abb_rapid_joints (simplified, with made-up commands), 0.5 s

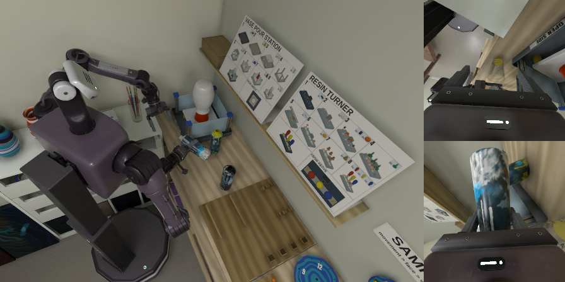R joints -8 33 -56 114 70 -12 -63, 471 -188 142, 98 -20 -7, -1 29 -96, 64. L joints 101 32 -115 93 -48 30 -123, 481 30 162, -18 -47 -86, 97 -22 -8, 110. Torso joints 825. Base. Camera -219 -591 1174, 58 25 -78, 50 -86 9
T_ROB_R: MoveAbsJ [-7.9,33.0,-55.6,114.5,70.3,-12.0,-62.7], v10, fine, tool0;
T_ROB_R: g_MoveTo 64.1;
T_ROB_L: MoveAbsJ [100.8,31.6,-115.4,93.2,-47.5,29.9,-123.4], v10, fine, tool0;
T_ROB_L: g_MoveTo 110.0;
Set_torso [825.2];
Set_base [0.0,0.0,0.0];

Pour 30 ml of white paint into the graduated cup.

T_ROB_R: MoveAbsJ [-7.4,32.4,-56.4,112.5,71.2,-10.3,-66.8], v20, fine, tool0;
T_ROB_R: g_MoveTo 54.1;
T_ROB_L: MoveAbsJ [100.8,31.6,-115.4,93.3,-47.5,29.8,-123.4], v10, fine, tool0;
Set_base [-0.1,0.0,0.0];
